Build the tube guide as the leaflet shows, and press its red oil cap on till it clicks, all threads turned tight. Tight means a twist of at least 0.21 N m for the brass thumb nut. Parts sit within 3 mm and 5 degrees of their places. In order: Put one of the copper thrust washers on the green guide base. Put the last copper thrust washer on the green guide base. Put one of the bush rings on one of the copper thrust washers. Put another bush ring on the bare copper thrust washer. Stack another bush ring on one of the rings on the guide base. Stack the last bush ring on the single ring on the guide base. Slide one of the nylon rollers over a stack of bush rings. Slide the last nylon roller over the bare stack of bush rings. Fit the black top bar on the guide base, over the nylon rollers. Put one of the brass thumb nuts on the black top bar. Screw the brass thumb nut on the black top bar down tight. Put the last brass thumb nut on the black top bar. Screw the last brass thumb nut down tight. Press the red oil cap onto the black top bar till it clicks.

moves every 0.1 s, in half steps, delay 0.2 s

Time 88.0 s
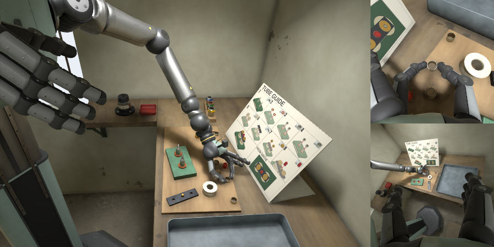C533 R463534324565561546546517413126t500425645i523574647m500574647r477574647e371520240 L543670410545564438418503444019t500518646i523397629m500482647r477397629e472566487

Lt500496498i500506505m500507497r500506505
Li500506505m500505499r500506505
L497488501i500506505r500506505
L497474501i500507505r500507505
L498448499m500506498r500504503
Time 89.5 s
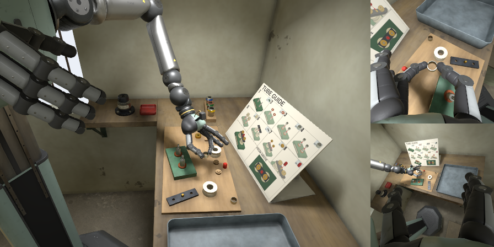C533 R463534324565561546546517413126t500425645i523574647m500574647r477574647e371520240 L515646419543565437416503446017t500518645i523416642m500483646r477411640e463536503

L446514517500502500500t500493498i500504502m500510497r500505503
L472510509t500494498m500509497r500505503
Lt500497499i500499500m500505498r500503501
Li500495498r500499499
Li500493497r500497498
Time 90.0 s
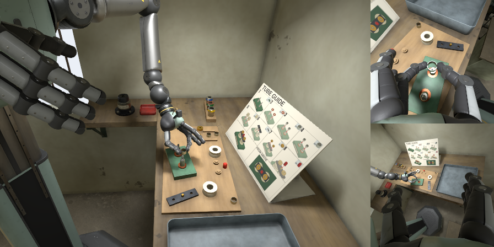C533 R463534324565561546546517413126t500425645i523574647m500574647r477574647e371520240 L500648424542564436415503448017t500518645i523421645m500483646r477417643e462535504

L498500499i500494497r500495497
L496504498
L494508495i500497498r500497498
L495522498
L496534498
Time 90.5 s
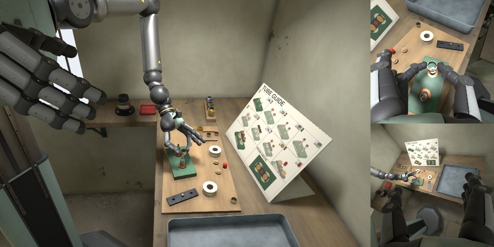C533 R463534324565561546546517413126t500425645i523574647m500574647r477574647e371520240 L500649424542564436415503448018t500518645i523414641m500483646r477414641e462536504

L498530499
L498522499
L497516501
L496514500
L497518501
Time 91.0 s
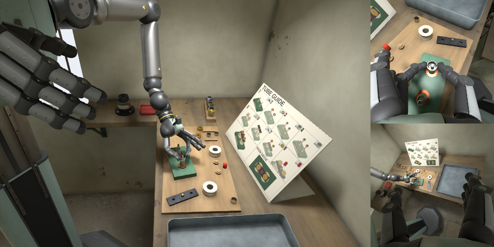C533 R463534324565561546546517413126t500425645i523574647m500574647r477574647e371520240 L500657423542564436415503448018t500518645i523412640m500483646r477413640e462543503

L498524499
L498526499
L497522501
L498512499
L498502499
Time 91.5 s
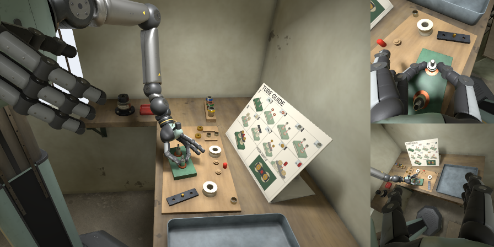C533 R463534324565561546546517413126t500425645i523574647m500574647r477574647e371520240 L500663423542564436415503448018t500519645i523412640m500483646r477413640e462549502

hold
Lm500505499
Lt500497499m500504499
Lt500499500m500501500
L498496499t500501500m500500499
